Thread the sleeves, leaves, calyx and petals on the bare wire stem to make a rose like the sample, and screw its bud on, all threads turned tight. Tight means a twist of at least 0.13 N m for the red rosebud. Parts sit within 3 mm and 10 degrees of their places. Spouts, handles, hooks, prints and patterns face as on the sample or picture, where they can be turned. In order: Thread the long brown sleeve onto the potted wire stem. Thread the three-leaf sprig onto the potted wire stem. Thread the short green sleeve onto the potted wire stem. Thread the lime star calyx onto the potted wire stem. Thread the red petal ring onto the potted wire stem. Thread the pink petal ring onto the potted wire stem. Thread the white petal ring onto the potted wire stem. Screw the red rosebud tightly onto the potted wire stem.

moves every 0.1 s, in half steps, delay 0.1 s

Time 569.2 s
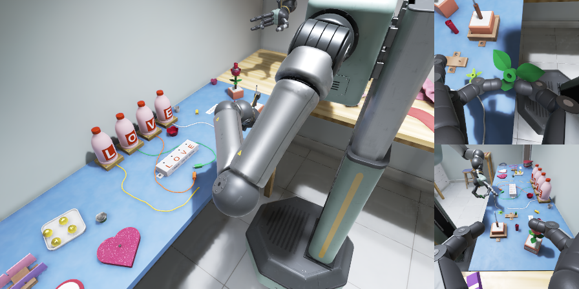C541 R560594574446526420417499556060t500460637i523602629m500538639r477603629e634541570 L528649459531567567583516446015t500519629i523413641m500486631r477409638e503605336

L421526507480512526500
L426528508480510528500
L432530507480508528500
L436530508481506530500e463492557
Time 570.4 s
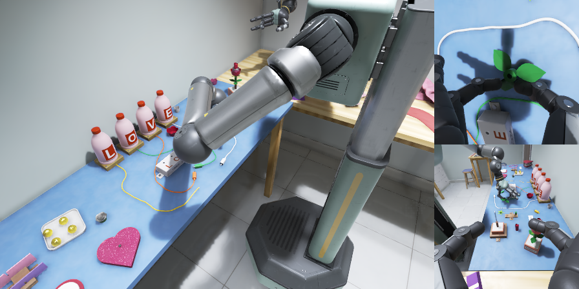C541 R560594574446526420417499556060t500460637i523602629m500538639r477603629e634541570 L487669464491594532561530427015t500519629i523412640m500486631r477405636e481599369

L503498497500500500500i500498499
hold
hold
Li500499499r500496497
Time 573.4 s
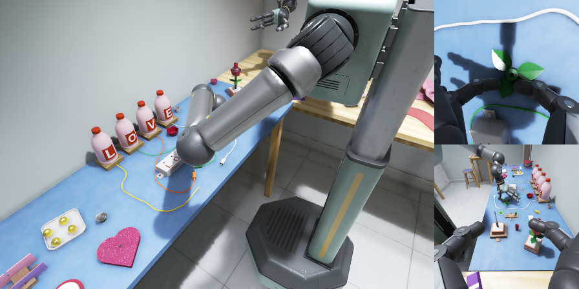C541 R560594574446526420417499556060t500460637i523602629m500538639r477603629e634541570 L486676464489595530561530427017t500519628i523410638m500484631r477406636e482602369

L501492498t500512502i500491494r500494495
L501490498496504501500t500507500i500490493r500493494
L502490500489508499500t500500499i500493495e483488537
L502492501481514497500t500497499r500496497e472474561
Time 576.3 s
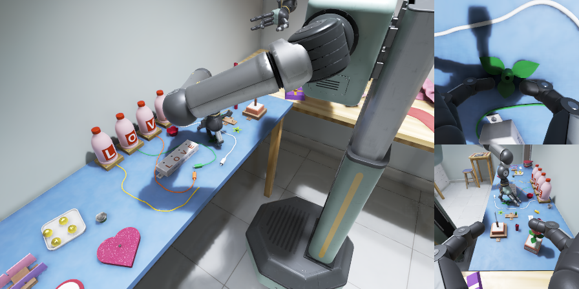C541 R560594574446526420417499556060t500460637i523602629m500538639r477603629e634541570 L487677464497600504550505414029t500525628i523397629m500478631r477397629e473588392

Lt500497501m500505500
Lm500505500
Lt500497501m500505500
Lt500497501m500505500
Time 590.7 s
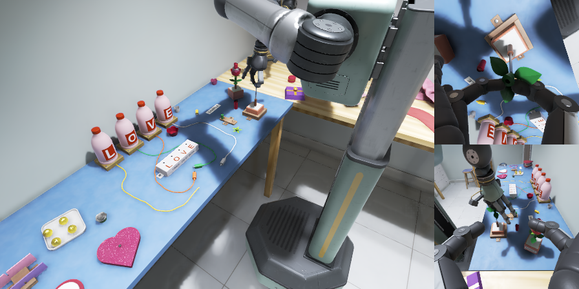C541 R560594574446526420417499556060t500460637i523602629m500538639r477603629e634541570 L535637516488599498528501404007t500516628i523412639m500491630r477413640e508540460

L501474496e508472500
L496470493e503466495
L490474486502498501500t500496497i500503502m500506497r500502501e489484490
L476490471506496500500t500495497i500505503m500507497r500504502e458502473
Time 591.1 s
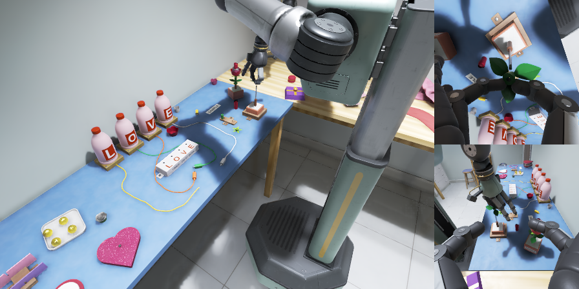C541 R560594574446526420417499556060t500460637i523602629m500538639r477603629e634541570 L535633516488599498528501404006t500516629i523412640m500492631r477413640e508535459

L459506453508494498500i500506503r500505503e436512458
L443516438512492497500i500506503r500506503e419514440
L437524429516492498500i500505503r500506503e413514425
L436528425518490498500e414516414
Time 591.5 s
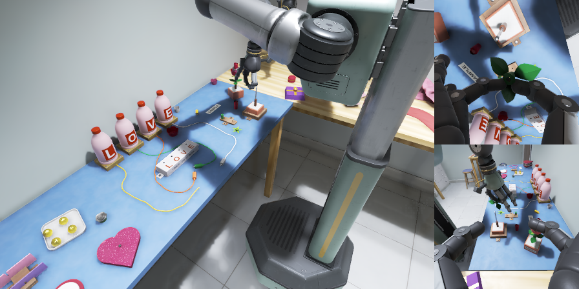C541 R560594574446526420417499556060t500460637i523602629m500538639r477603629e634541570 L525635505489599505533508406006t500516629i523418643m500492631r477418643e495536450

L438532427517488496500
L438536427516488496500i500502501r500502501
L439538429516490496500
L437540431517490496500e443530389
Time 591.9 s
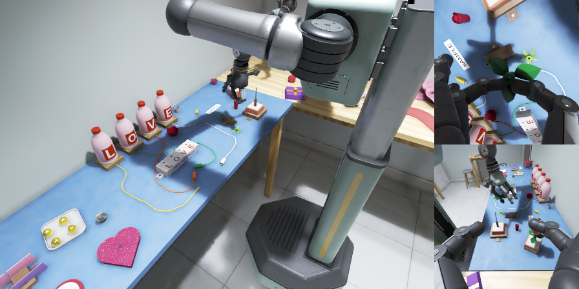C541 R560594574446526420417499556060t500460637i523602629m500538639r477603629e634541570 L511642490490598516540519411006t500516629i523421645m500492631r477421645e477541430

L439542431517488496500
L442546434515490494500
L443552436513492495500
L445560438512492497500e484542395
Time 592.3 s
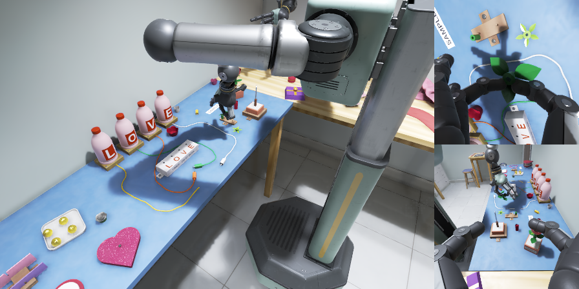C541 R560594574446526420417499556060t500460637i523602629m500538639r477603629e634541570 L499651478492596526547527416006t500516629i523422645m500492631r477422645e467549405

L451564444508496498500
L460568456504498499500
L474568469
L487554483
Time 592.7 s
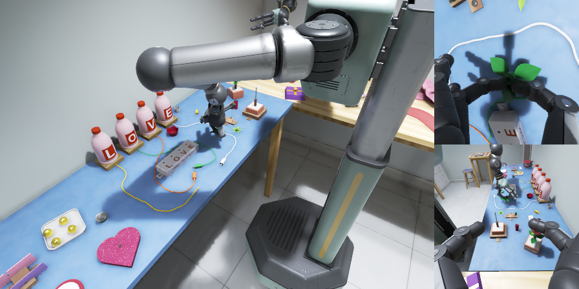C541 R560594574446526420417499556060t500460637i523602629m500538639r477603629e634541570 L488667465493595532551531420006t500516629i523422645m500492631r477422645e465558386

L496536493
L500522498
L502516500e501506510
L502508500
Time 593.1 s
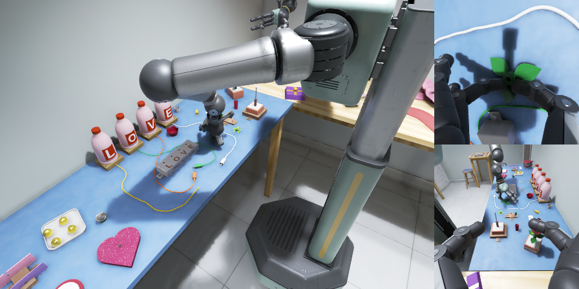C541 R560594574446526420417499556060t500460637i523602629m500538639r477603629e634541570 L486675464492595532551531420006t500516629i523422645m500492631r477422645e465564384

hold
hold
Lt500496498m500505497
L501500496500498500500t500499499m500502499
Lt500501500m500499500
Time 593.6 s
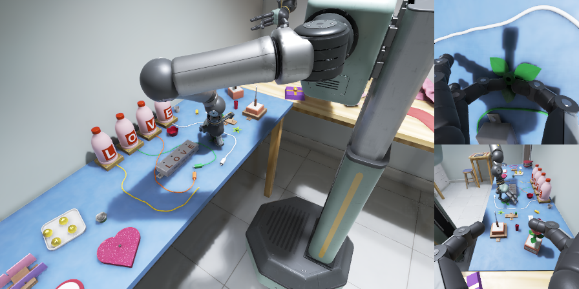C541 R560594574446526420417499556060t500460637i523602629m500538639r477603629e634541570 L486675464492595532551531420006t500516629i523422645m500492631r477422645e466564385

hold
L501498498t500502500m500499500
L501498498500502500500m500499500
L501496498t500504500m500497500
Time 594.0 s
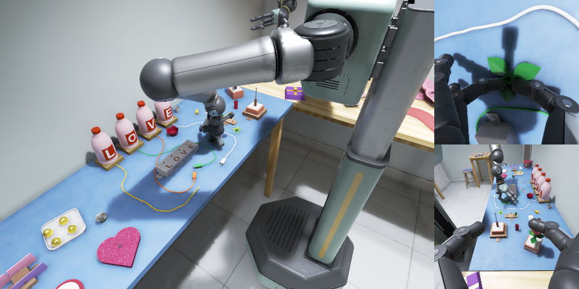C541 R560594574446526420417499556060t500460637i523602629m500538639r477603629e634541570 L487675464492595531551531420008t500517629i523422645m500491631r477422645e466564385

L500494498t500508500i500492496m500491499r500492496
L500490498t500510500i500486492m500487499r500486492
L500482498502500500500t500511501i500481488m500487499r500483490
L501458496507498496500t500511502i500487491m500487500r500487491
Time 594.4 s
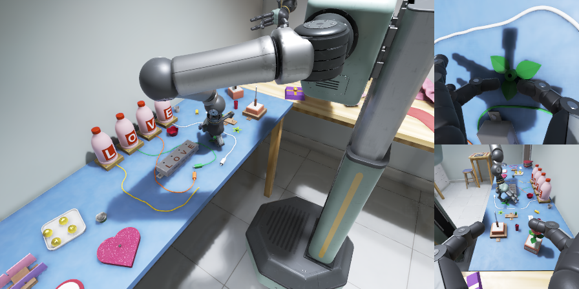C541 R560594574446526420417499556060t500460637i523602629m500538639r477603629e634541570 L487674464493595531551531419025t500524629i523413640m500482631r477413641e465564384

L499436490512494491500t500510503i500489492m500489500r500488491
L496426476519492485500t500506501i500493494r500492493e507466412
L495428464524490480500r500494495
L495434454525488475500t500500499
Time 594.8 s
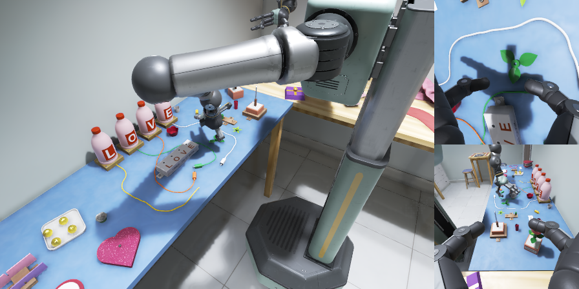C541 R560594574446526420417499556060t500460637i523602629m500538639r477603629e634541570 L486661461498591541557535425046t500534630i523399631m500470631r477400631e466558372

L494440450527488475500t500499499r500498499
L493448448527490475500i500498498
L493454446526490473500
L492456444526492473500i500498498
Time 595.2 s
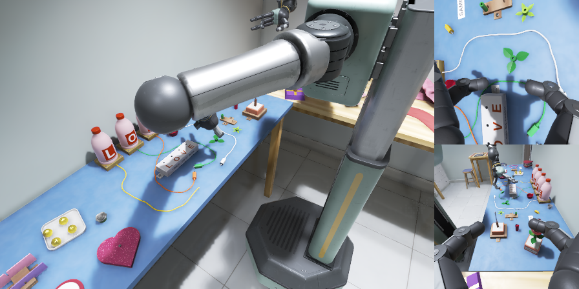C541 R560594574446526420417499556060t500460637i523602629m500538639r477603629e634541570 L485648451511580559569536438047t500533629i523403634m500469631r477397629e475556344

L494460442526492473500
L493464440524492471500
L493468440523492469500
L494468442523494469500
